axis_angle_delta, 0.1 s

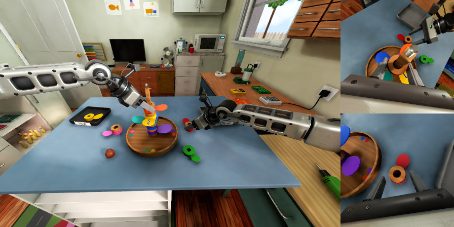R 577 -37 38, 41 50 -76, 77 -64 0, 66. L 510 156 173, 40 -50 -77, -77 -63 0, 49. Base. Head 8 36. Camera 127 12 429, 80 11 -59, 14 -99 0

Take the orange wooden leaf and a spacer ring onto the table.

right position: -1.6 -0.2 2.8; rotation: 0.06 -0.44 -0.89 1.1
left position: 0.0 0.0 2.6; rotation: 0.48 -0.84 0.24 0.1; gripper: 4.3
base: 0.0 0.0 0.0
